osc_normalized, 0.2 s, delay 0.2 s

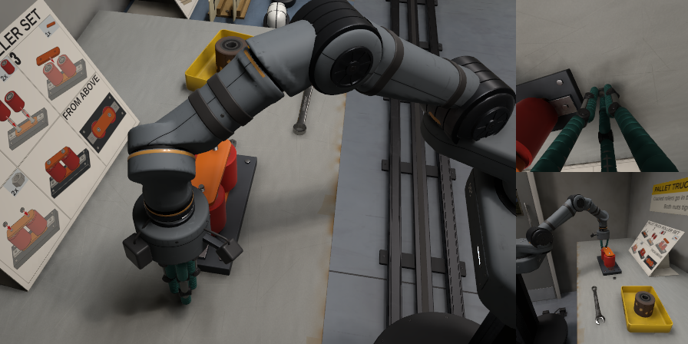R 591 181 14, 0 0 -100, -43 90 0, 16. Base. Camera 408 599 757, 11 -67 -73, -99 -17 1

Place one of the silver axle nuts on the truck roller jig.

[-0.005, -0.037, 0.237, 0.005, -0.003, 0.534, 0.85, 0.000, 0.000, 0.000]
